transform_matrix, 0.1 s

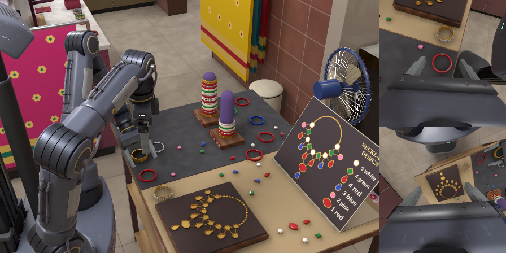R 308 10 402, 0 0 -100, 0 100 0, 110. L 284 312 72, 35 -63 -69, -88 -48 -1, 87. Base. Camera 340 -945 1093, 8 82 -57, 99 -12 -2
right matrix: -1.000 0.000 -0.003 0.308 0.000 1.000 -0.001 0.010 0.003 -0.001 -1.000 0.402; gripper: 0.110
left matrix: 0.329 -0.876 0.354 0.284 -0.609 -0.483 -0.629 0.312 0.722 -0.009 -0.692 0.072; gripper: 0.087
base: 0.000 0.000 0.000

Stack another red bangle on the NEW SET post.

right matrix: -1.000 0.000 -0.001 0.308 0.000 1.000 -0.002 0.011 0.001 -0.002 -1.000 0.402
left matrix: 0.331 -0.877 0.348 0.282 -0.611 -0.480 -0.630 0.310 0.719 -0.004 -0.695 0.068
